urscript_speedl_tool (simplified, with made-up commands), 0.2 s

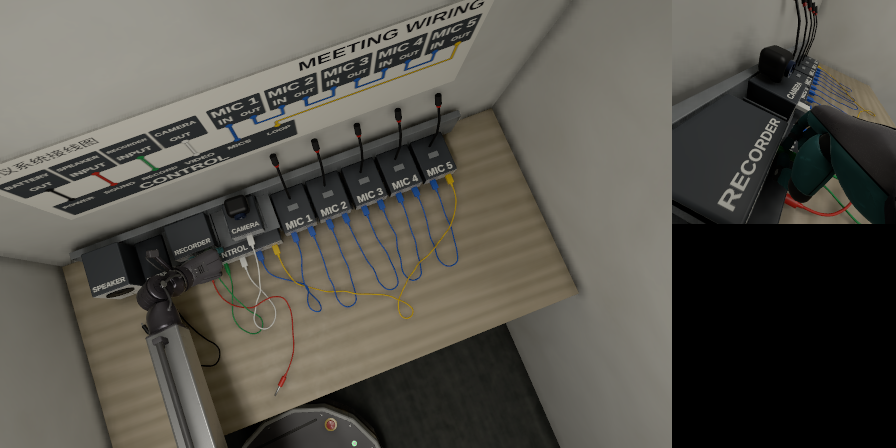R -352 1321 158, -11 95 30, 93 0 37, 0, tips 16 37 105, 20 56 103, 7 31 73, -8 28 69, -16 29 61. Base. Camera 1404, 0 98 18, 100 0 0

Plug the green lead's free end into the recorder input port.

speedl(in_tool([0.012, -0.001, 0.002, 0.00, 0.00, 0.00]), a=5)
rq_move(255)
set_thumb([0.000, 0.000, 0.000])
set_index([0.000, 0.000, 0.000])
set_middle([0.000, 0.000, 0.000])
set_ring([0.000, 0.000, 0.000])
set_little([0.000, 0.000, 0.000])
set_base([0.000, 0.000, 0.00])
